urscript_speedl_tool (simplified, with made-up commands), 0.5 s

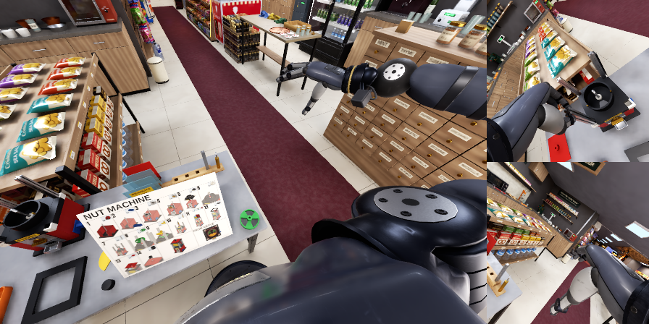R 149 260 457, -45 82 35, -64 -57 51, 96, tips 15 -15 122, 21 108 123, 4 108 124, -13 109 121, -28 107 101. L -810 447 131, -3 100 -2, 40 -1 -92, 2, tips 15 -35 124, 16 -59 125, 7 -45 63, -11 -43 56, -22 -42 51. Base. Head -27 52. Camera 737, 0 79 61, 100 0 0

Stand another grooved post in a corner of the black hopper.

right: speedl(in_tool([0.000, 0.000, 0.000, 0.00, 0.00, 0.00]), a=5)
right: rq_move(0)
right: set_thumb([0.000, 0.000, 0.000])
right: set_index([0.000, 0.000, 0.000])
right: set_middle([0.000, 0.000, 0.000])
right: set_ring([0.000, 0.000, 0.000])
right: set_little([0.000, 0.000, 0.000])
left: speedl(in_tool([-0.003, 0.004, 0.005, 0.01, 0.01, 0.00]), a=5)
left: rq_move(255)
left: set_thumb([0.000, 0.000, 0.000])
left: set_index([0.000, 0.000, 0.000])
left: set_middle([0.000, 0.000, 0.000])
left: set_ring([0.000, 0.000, 0.000])
left: set_little([0.000, 0.000, 0.000])
set_base([0.000, 0.000, 0.000])
set_head([0.00, 0.00])
